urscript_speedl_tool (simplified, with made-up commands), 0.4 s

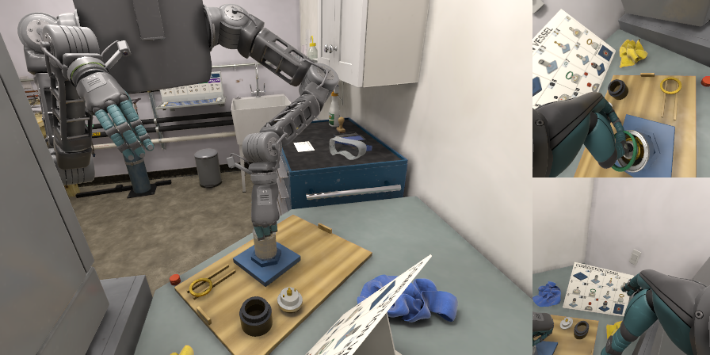R -237 156 516, 33 94 1, 43 -14 -89, 96, tips 15 -12 123, 21 106 124, 4 106 125, -13 107 122. L -41 456 631, 1 95 31, 1 -31 95, 0, tips 18 -39 106, 19 -50 108, 7 -45 63, -10 -43 56. Base. Camera 589, -3 43 90, 100 7 0

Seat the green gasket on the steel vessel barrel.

right: speedl(in_tool([0.000, 0.000, 0.000, 0.00, 0.00, 0.00]), a=5)
right: rq_move(0)
right: set_thumb([0.000, 0.000, 0.000])
right: set_index([0.000, 0.000, 0.000])
right: set_middle([0.000, 0.000, 0.000])
right: set_ring([0.000, 0.000, 0.000])
left: speedl(in_tool([0.011, 0.001, 0.019, 0.00, -0.10, -0.03]), a=5)
left: rq_move(255)
left: set_thumb([0.000, 0.000, 0.000])
left: set_index([0.000, 0.000, 0.000])
left: set_middle([0.000, 0.000, 0.000])
left: set_ring([0.000, 0.000, 0.000])
set_base([0.000, 0.000, 0.000])
